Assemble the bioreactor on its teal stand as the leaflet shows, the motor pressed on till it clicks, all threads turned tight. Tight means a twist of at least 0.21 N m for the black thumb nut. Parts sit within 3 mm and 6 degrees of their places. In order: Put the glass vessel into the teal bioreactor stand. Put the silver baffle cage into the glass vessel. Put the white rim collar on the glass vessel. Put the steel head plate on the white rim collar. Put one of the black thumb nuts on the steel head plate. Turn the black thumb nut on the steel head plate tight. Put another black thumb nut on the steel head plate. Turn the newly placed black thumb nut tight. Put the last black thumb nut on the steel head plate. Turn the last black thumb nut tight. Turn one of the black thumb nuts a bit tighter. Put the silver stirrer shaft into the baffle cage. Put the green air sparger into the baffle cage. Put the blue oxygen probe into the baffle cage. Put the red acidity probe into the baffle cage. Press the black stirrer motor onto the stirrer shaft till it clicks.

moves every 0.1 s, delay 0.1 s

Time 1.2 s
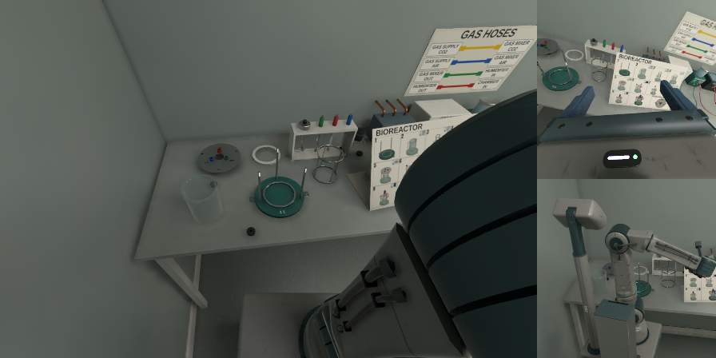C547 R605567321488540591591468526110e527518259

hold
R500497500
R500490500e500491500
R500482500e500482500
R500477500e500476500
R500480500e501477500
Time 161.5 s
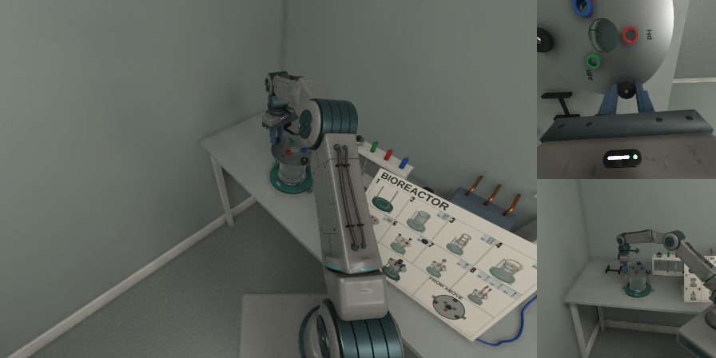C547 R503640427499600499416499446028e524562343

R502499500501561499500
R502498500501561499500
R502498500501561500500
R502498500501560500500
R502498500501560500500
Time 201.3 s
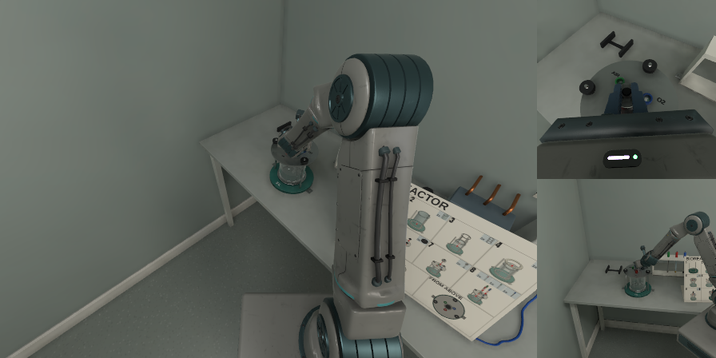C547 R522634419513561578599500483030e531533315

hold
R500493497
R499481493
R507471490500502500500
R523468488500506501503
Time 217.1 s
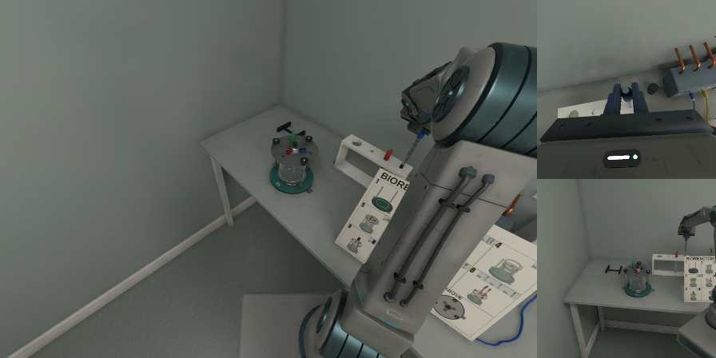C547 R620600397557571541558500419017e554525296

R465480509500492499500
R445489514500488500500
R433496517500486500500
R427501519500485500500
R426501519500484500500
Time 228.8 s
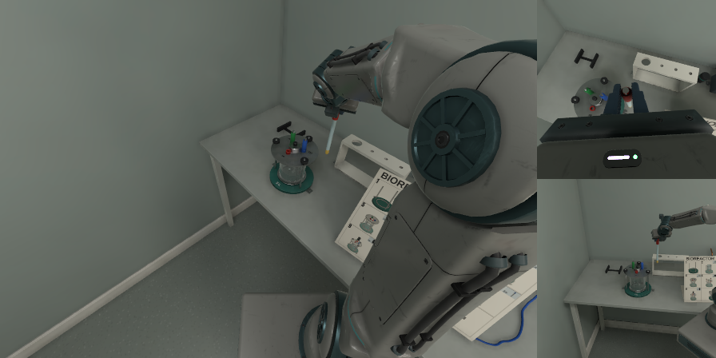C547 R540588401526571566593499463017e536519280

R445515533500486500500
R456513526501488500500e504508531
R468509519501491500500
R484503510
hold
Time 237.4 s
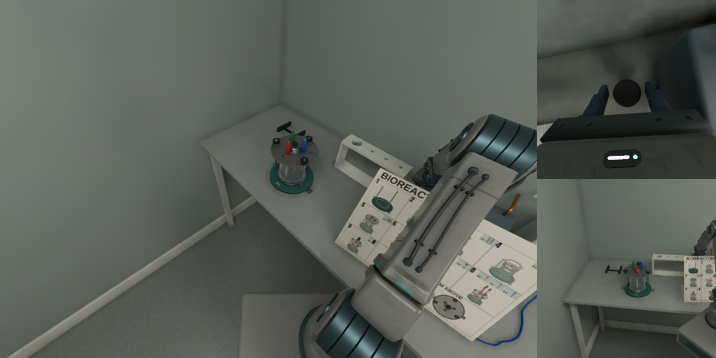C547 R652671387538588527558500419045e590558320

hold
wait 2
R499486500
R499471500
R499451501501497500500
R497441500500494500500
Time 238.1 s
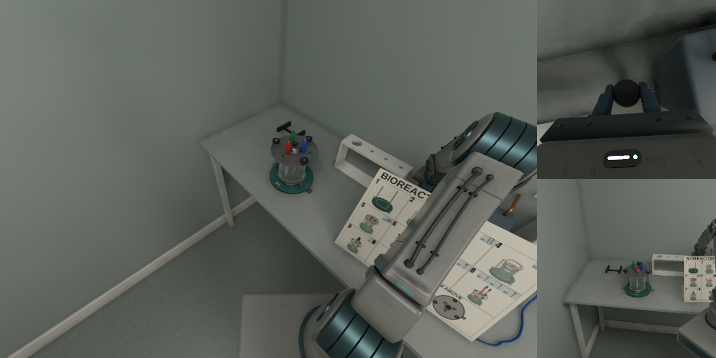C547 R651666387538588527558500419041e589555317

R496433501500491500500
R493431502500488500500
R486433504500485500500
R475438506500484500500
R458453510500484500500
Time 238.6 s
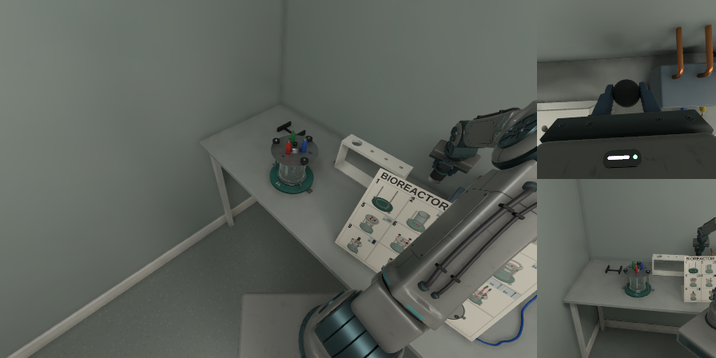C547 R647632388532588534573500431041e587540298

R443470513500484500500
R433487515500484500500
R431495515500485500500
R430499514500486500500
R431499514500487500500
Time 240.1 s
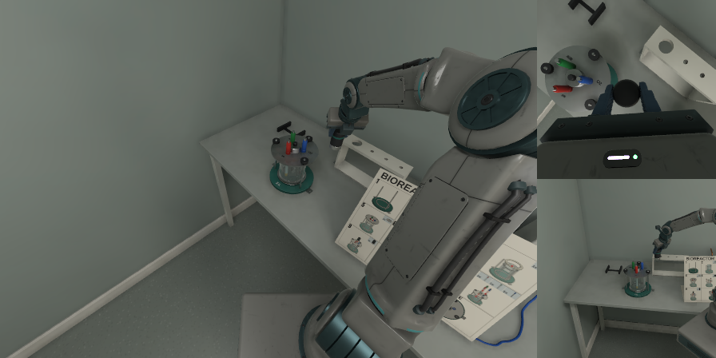C547 R549613407502588547600499497041e559527299

R454490509500490501500
R467492506500493501500
R484494503
R494497501501499500500
R500499500
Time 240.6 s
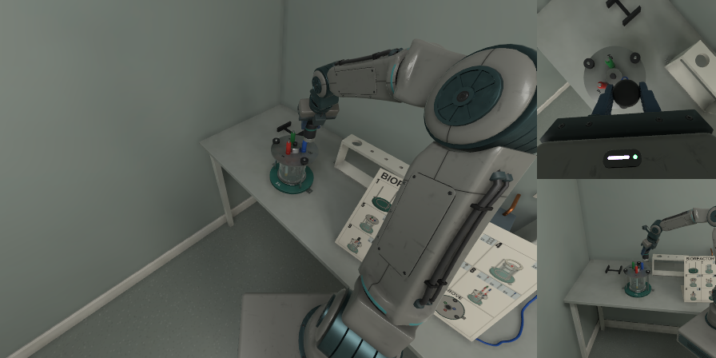C547 R531609410496589546600500509041e556528302

hold
hold
hold
R492500508
R483502517
R475507525
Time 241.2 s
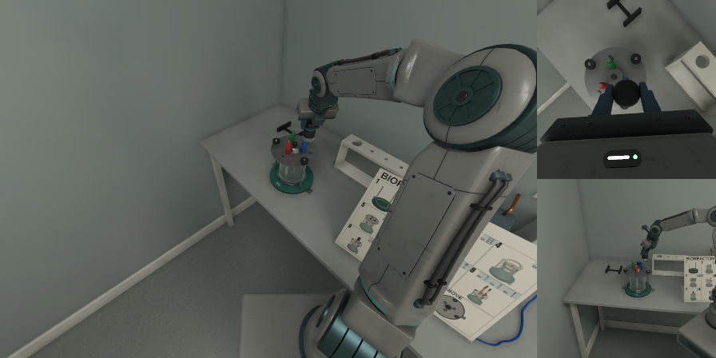C547 R529609412495588547600500509041e555530306

R476512525
R484519516
R494525506
R500525500
R501519499
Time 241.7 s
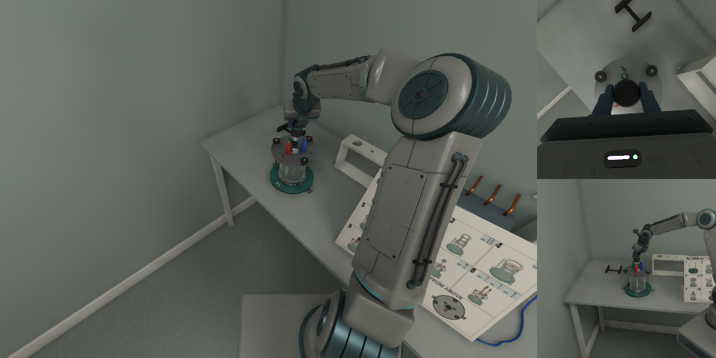C547 R521618420496588547600500509041e553535315

R501510499
hold
hold
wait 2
R500499500
R500502500
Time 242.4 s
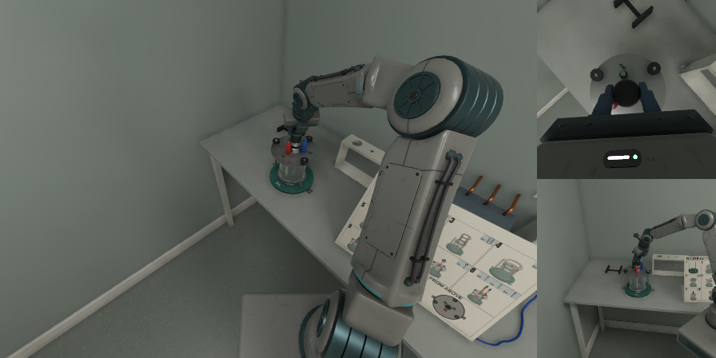C547 R521622420496588547600500509041e553536316

R500506500
R500509499
R500509500
R500510499
R500514500
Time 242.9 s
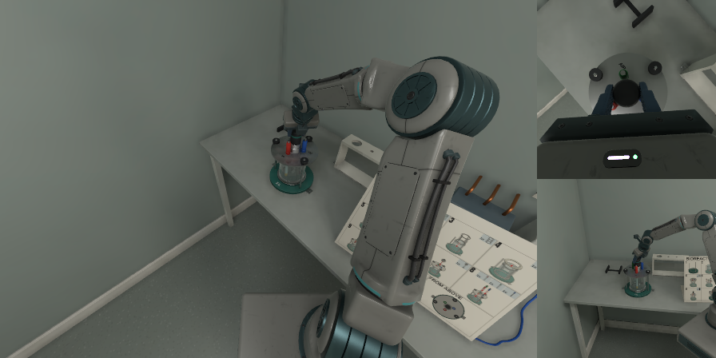C547 R521625420496588548600500509041e553536317

R500516500
hold
hold
hold
R500519500
R500522500
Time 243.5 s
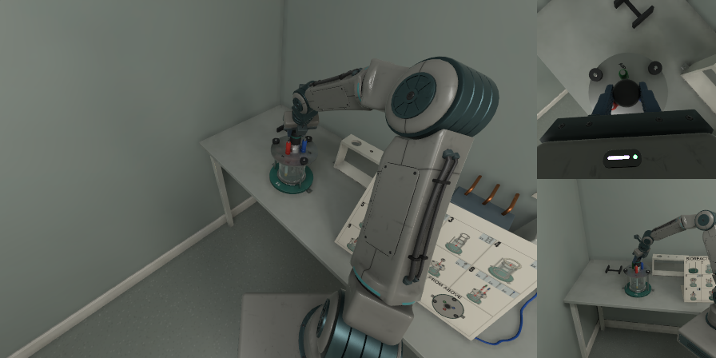C547 R521625420495588548600500509041e553536318

R500523500
hold
hold
hold
R500513500
R499507500
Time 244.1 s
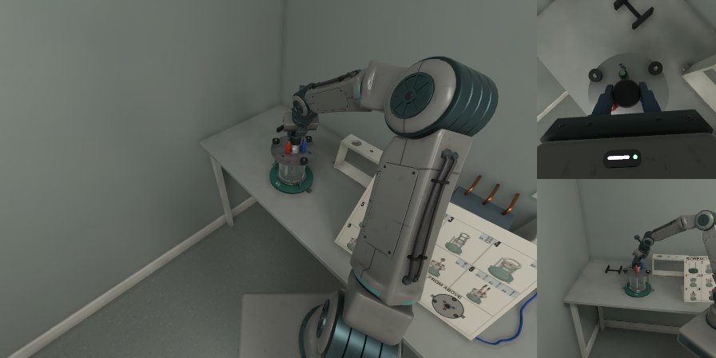C547 R521626421495587550600501509041e553536318

R499500500
R500494499
R501493499
hold
hold
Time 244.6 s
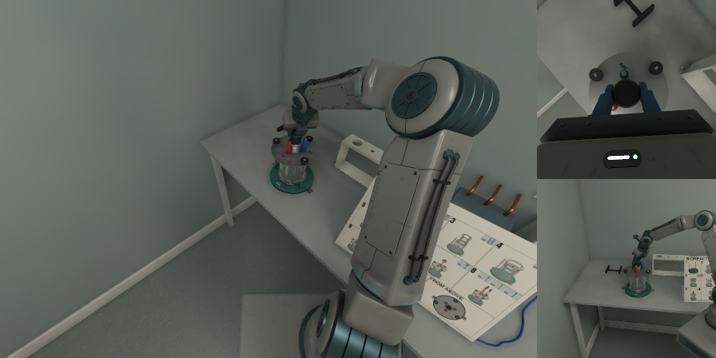C547 R521624420496588547600500509041e553536317

hold
R501502499
R501506499
hold
R501502498
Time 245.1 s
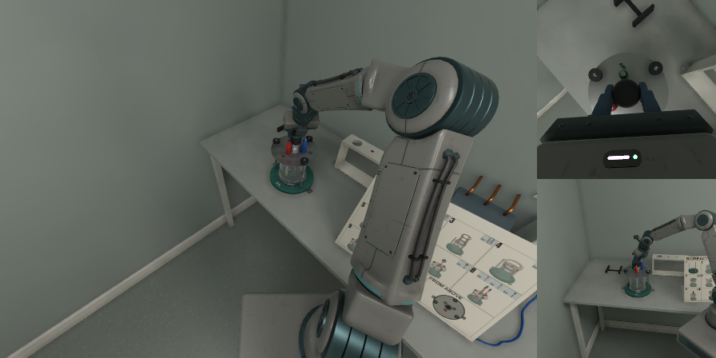C547 R521625420495588548600500509041e553536317

hold
R501502499
hold
R501503499498500499510
R500503499499500499509
hold
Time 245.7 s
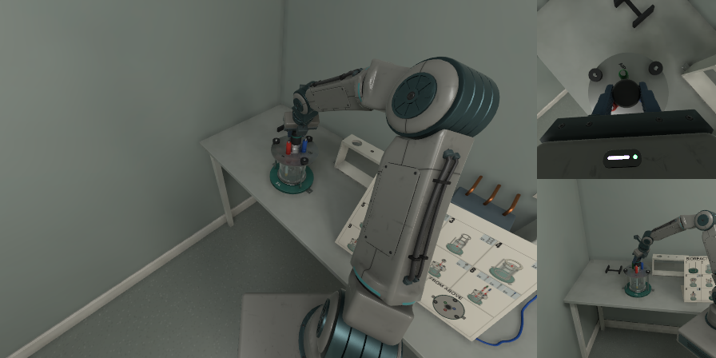C547 R521626420495588547600500509051e553537317

hold
R500494499
R500484497
R500470495
R500458493
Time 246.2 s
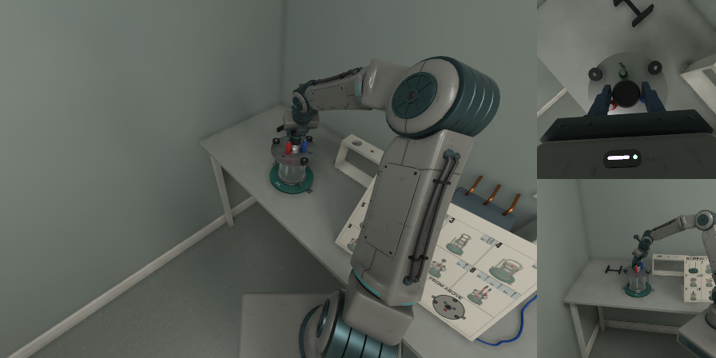C547 R521624419496588547600500509050e553536316

R500452495
R500452497
R500459499
R499469500
R501480500
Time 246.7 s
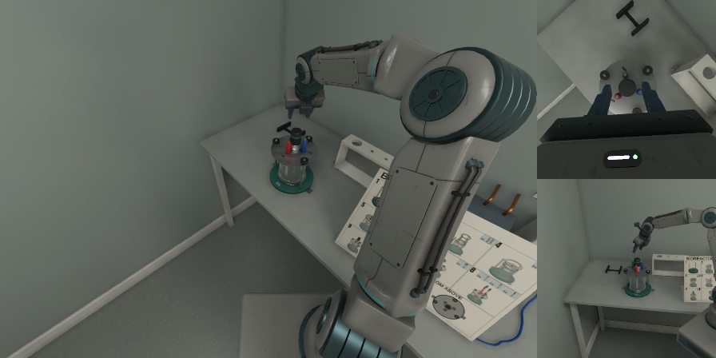C547 R521600417496588547600500510050e553530308

hold
hold
hold
hold
R500500500
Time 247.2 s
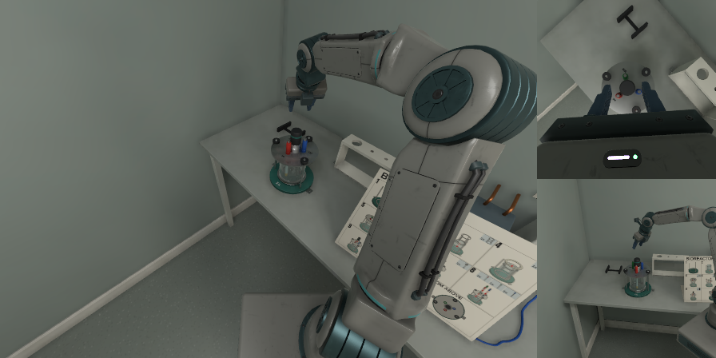C547 R522597417496588547600500510050e553530307

hold
hold
hold
hold
hold
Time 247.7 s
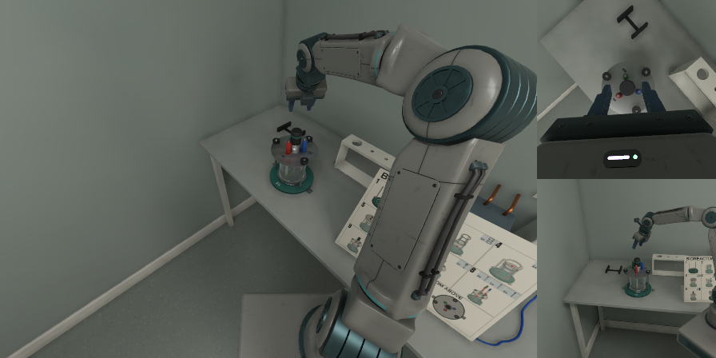C547 R521597417496588547600500510050e553530307

done
